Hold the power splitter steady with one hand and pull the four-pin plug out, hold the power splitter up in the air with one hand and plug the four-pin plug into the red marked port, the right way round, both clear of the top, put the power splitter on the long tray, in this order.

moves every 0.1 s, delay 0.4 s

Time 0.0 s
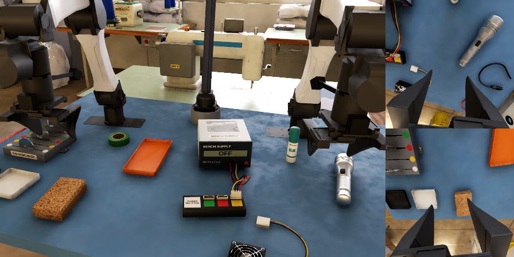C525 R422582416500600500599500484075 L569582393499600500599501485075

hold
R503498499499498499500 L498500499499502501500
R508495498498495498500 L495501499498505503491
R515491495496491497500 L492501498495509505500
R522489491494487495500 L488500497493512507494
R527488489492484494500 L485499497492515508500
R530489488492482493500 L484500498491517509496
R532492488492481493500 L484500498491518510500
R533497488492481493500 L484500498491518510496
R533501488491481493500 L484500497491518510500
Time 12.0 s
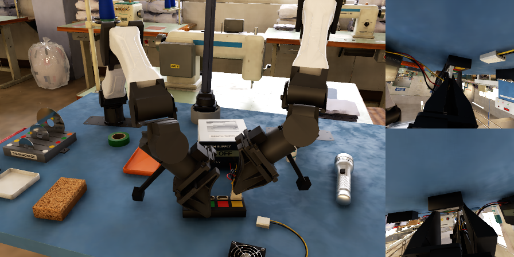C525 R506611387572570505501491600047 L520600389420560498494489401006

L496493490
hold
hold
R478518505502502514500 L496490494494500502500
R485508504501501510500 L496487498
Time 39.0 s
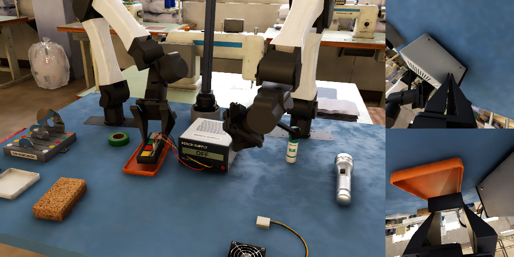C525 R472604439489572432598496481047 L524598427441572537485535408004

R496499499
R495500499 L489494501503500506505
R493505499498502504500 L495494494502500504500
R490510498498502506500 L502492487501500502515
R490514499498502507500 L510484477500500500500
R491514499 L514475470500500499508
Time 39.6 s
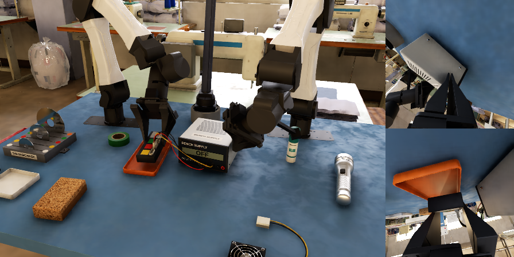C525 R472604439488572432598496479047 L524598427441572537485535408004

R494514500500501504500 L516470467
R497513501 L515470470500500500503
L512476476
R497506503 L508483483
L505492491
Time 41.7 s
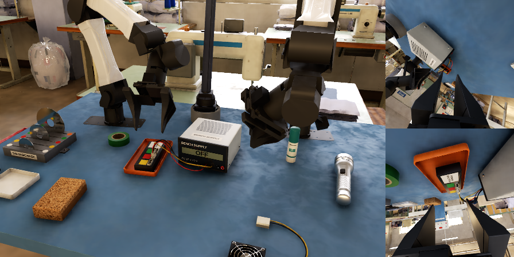C525 R468593443483570430597501478070 L531582409440571537485535408030

hold
hold
hold
hold
hold
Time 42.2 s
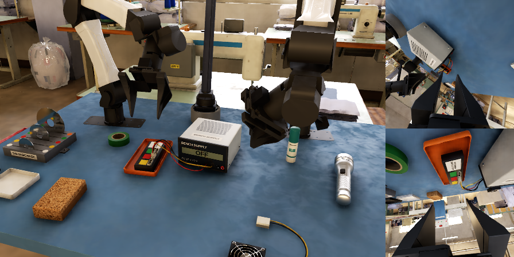C525 R466586445483570430598502478070 L531582409440571537485535408030

hold
hold
hold
hold
hold
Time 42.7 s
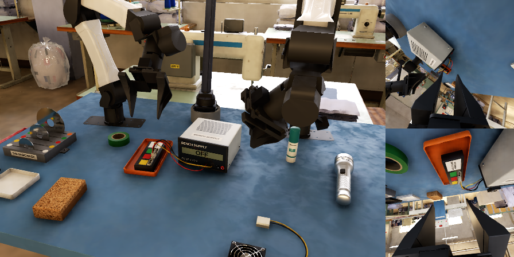C525 R466586445483570430598502478070 L531582409440571537485535408030

hold
hold
hold
hold
hold
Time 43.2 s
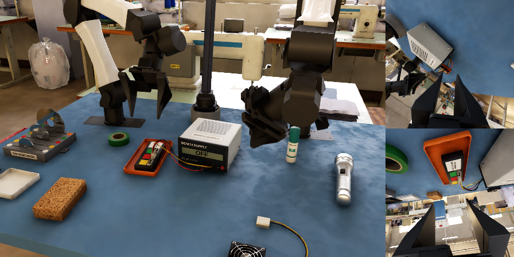C525 R466586445483570430598502478070 L531582409440571537485535408030

done
